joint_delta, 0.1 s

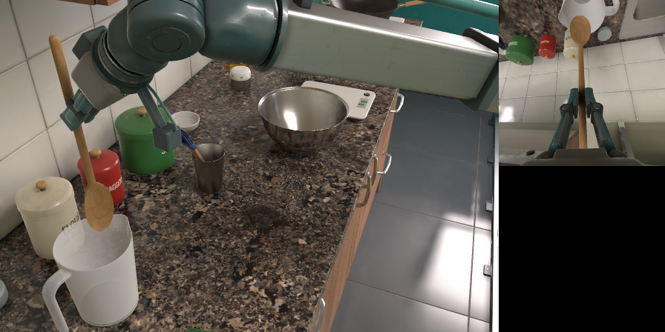R joints -47 106 248 252 -34 -75 48, 846 665 377, 72 -3 -70, 4 100 0, 11. Torso joints 688. Base. Camera 391 1015 680, 41 -70 -59, -86 -51 0

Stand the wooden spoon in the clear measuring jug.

R502491506506497504499490 B500500500
